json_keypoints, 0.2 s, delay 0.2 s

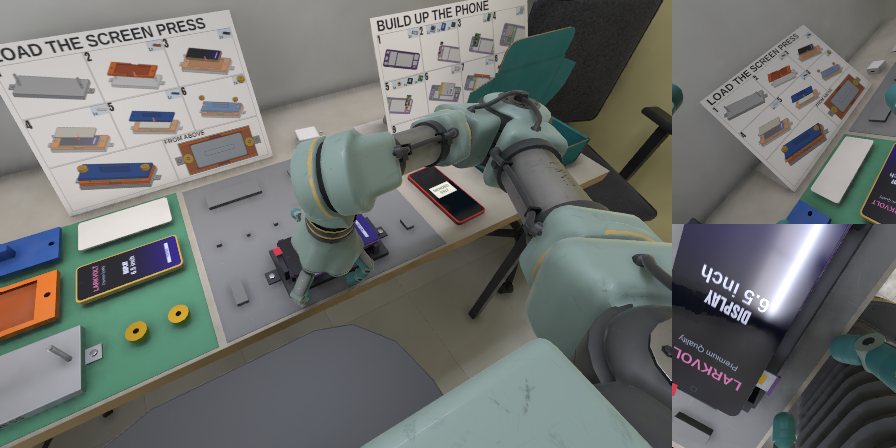R 354 -146 837, 16 1 -99, -99 2 -16, 119, tips 0 -114 125, 38 22 146, -38 22 146. L 503 277 1045, 75 -66 -6, -66 -75 -1, 142, tips 0 82 147, 71 -41 147, -71 -41 147. Base. Head -27 49. Camera 94 -34 1287, 58 -30 -76, -45 -89 0
{"right": {"points": [334.6, -147.2, 955.4, 422.7, -147.3, 848.5, 286.0, -144.7, 825.6], "thumb": [0.0, -113.9, 125.5], "index": [38.0, 22.1, 146.0], "middle": [-38.1, 22.2, 146.4]}, "left": {"points": [413.3, 356.2, 1052.1, 449.3, 216.2, 1044.2, 556.7, 337.6, 1045.6], "thumb": [0.0, 82.0, 146.6], "index": [71.1, -41.0, 146.5], "middle": [-71.1, -41.0, 146.5]}, "base": [0.0, 0.0, 0.000], "head": [-0.472, 0.856]}

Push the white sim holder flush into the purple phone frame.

{"right": {"points": [334.9, -162.0, 957.7, 420.7, -169.8, 848.5, 282.6, -152.7, 829.2], "thumb": [0.0, -114.8, 124.8], "index": [38.5, 22.5, 146.4], "middle": [-38.5, 22.6, 146.8]}, "left": {"points": [413.4, 356.3, 1052.2, 449.4, 216.3, 1044.1, 556.8, 337.7, 1045.6]}, "base": [0.1, 0.2, 0.000], "head": [-0.474, 0.856]}
